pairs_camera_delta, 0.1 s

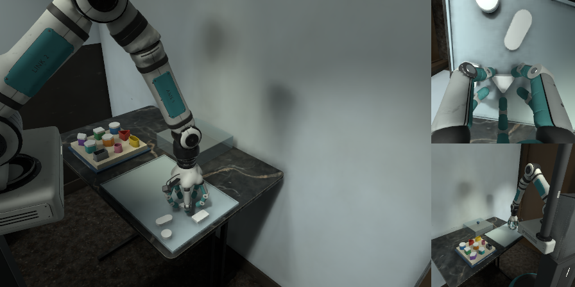R -94 189 977, -4 86 51, -9 -51 85, 58, tips 0 -37 146, 35 -11 147, 21 29 146, -22 30 146, -35 -11 147. Base. Camera 1455, 4 -86 -51

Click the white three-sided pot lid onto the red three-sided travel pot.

position x=+0 y=+10 z=+5 rotation rx=+0.0 ry=-0.1 rz=-0.1 grip=-6 thumb thumb_x=+0 thumb_y=+4 thumb_z=+0 index index_x=-5 index_y=+1 index_z=+0 middle middle_x=-2 middle_y=-3 middle_z=+0 ring ring_x=+3 ring_y=-3 ring_z=+0 little little_x=+5 little_y=+2 little_z=+0 | base forward=+0 left=+0 turn_left=+0.0
